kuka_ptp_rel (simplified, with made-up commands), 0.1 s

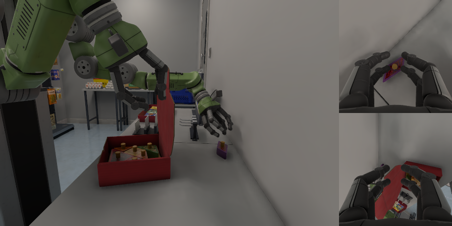R joints 16 -12 78 68 93 -151 -142, 540 -210 1029, 37 38 -85, -80 -33 -50, 24, tips 18 -20 146, 18 20 147, -18 20 147, -18 -20 146. L joints 6 14 56 20 57 -73 52, 727 131 857, 52 -47 -71, -68 -73 -1, 24, tips 18 20 147, 18 -20 147, -18 -20 147, -18 20 147. Torso joints 672. Base. Camera 654 -579 1083, -19 96 -23, 98 20 1

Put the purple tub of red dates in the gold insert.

R: PTP_REL {A1 0.01, A2 -0.10, A3 0.09, A4 0.04, A5 0.04, A6 -0.04, A7 0.04}
L: PTP_REL {A1 -0.13, A2 2.26, A3 -2.13, A4 -1.05, A5 -0.12, A6 -0.24, A7 -0.84}
L: GRIP(24.1)
